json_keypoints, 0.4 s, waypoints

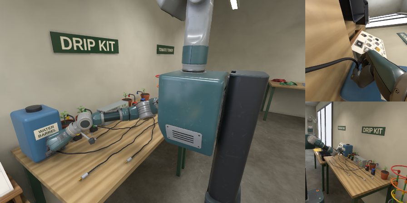R 648 185 43, 67 8 -74, -8 100 3, 0, tips 21 38 105, 20 53 105, 6 45 63, -10 43 56, -22 42 51. Base. Camera -74 457 513, 48 -82 -31, -86 -51 2
{"arm": {"points": [567.4, 176.1, 132.0, 648.6, 175.4, 43.1, 647.0, 195.3, 43.6], "thumb": [20.8, 37.7, 104.9], "index": [19.9, 53.0, 104.5], "middle": [6.5, 45.0, 62.6], "ring": [-10.0, 42.7, 55.6], "little": [-21.8, 41.6, 51.1]}, "base": [0.0, 0.0, 0.000]}

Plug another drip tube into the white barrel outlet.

{"arm": {"points": [581.9, 168.1, 136.0, 663.7, 172.0, 47.6, 662.2, 191.8, 49.4], "thumb": [19.3, 49.3, 99.4], "index": [21.2, 43.5, 100.9], "middle": [6.5, 45.0, 62.5], "ring": [-10.1, 42.2, 55.6], "little": [-21.4, 41.6, 51.2]}, "base": [-0.1, -0.1, 0.000]}
